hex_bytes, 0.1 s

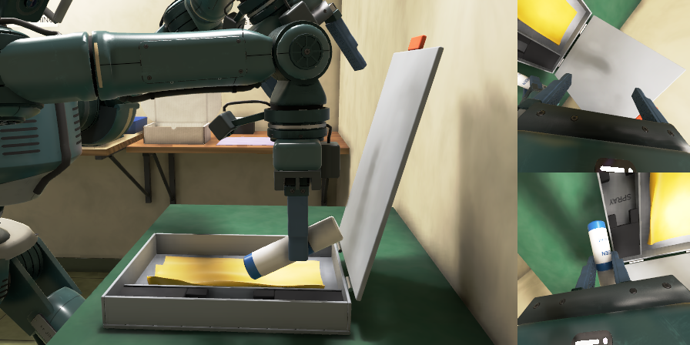R 44 193 559, 2 100 -2, 7 2 100, 28. L 89 26 695, 58 80 15, 70 -59 40, 110. Base. Camera 314, 0 20 98, 100 0 0

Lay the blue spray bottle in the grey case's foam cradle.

88D86B8368038E37FAFEF7E58667E07A67958DC000800800800
